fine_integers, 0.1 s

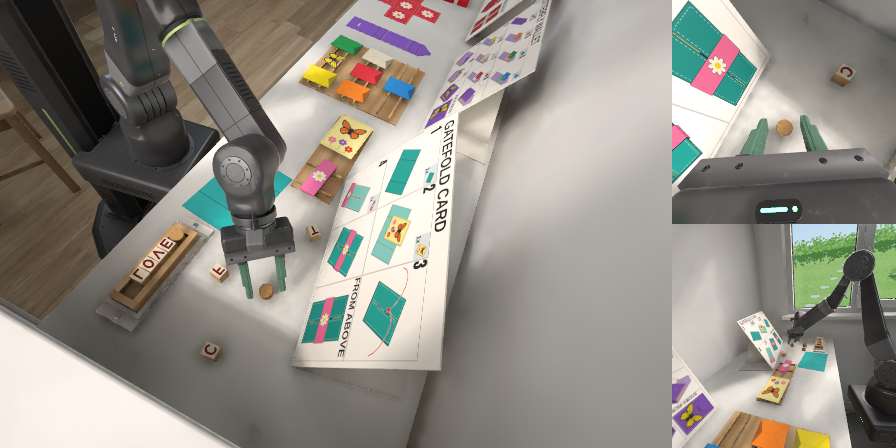R 495 -350 40, 28 -46 -84, -85 -52 0, 46. Base. Camera 585 -544 622, 0 53 -85, 96 25 15
49546,-34978,3982,24185,-13544,7168,4573,0,0,0

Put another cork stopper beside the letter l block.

49562,-35008,2974,24181,-13541,7188,4573,0,1,0
